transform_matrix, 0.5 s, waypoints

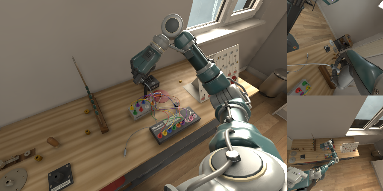R 467 -230 374, 23 18 -96, -33 94 10, 1, tips 18 34 106, 20 56 108, 7 45 62, -10 43 56, -22 41 51. Base. Camera 120 -45 739, 56 -33 -76, -51 -86 0
matrix: -0.914 -0.333 0.233 0.467 -0.296 0.938 0.183 -0.230 -0.279 0.098 -0.955 0.374; gripper: 0.001; thumb: 0.018 0.034 0.106; index: 0.020 0.056 0.108; middle: 0.007 0.045 0.062; ring: -0.010 0.043 0.056; little: -0.022 0.041 0.051
base: 0.000 0.000 0.000

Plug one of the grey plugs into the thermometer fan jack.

matrix: -0.895 -0.418 0.153 0.495 -0.399 0.906 0.144 -0.271 -0.199 0.068 -0.978 0.292; gripper: 0.000; thumb: 0.019 0.041 0.103; index: 0.020 0.049 0.104; ring: -0.010 0.043 0.055; little: -0.021 0.041 0.052
